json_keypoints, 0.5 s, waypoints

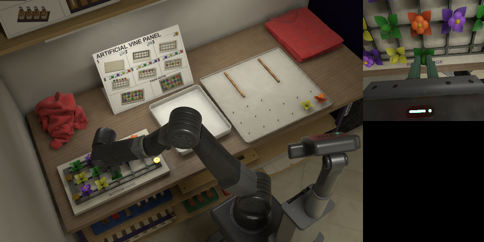R 466 375 89, 0 0 -100, -11 -99 0, 12. Base. Camera -438 561 1520, 53 -30 -79, -55 -84 -5
{"arm": {"points": [466.1, 374.6, 209.2, 467.8, 390.7, 89.2, 464.4, 358.6, 89.2]}, "base": [0.0, 0.0, 0.000]}

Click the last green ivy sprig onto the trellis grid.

{"arm": {"points": [466.9, 375.8, 193.6, 466.1, 385.5, 73.5, 467.2, 365.5, 73.6]}, "base": [-0.1, 0.0, -0.001]}
